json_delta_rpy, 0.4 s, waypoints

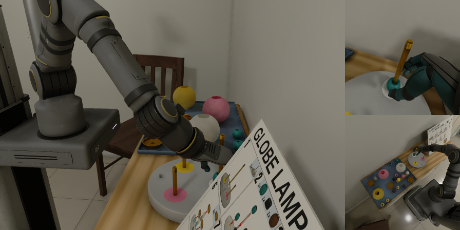R 522 -162 73, 11 46 -88, 98 -22 0, 46, tips 13 10 104, 18 69 105, 3 68 105. Base. Camera 479 -659 410, -12 92 -38, 99 12 -3

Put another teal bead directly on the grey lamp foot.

{"arm": {"position": {"x": 4.4, "y": 14.1, "z": 120.9}, "rotation": {"roll": -8.7, "pitch": 2.3, "yaw": 23.1}, "grip": 0.58, "thumb": {"thumb_x": 0.1, "thumb_y": -0.7, "thumb_z": 0.0}, "index": {"index_x": 0.0, "index_y": 0.6, "index_z": 0.0}, "middle": {"middle_x": 1.0, "middle_y": 1.2, "middle_z": 0.0}}, "base": {"forward": 0.1, "left": -0.1, "turn_left": 0.0}}
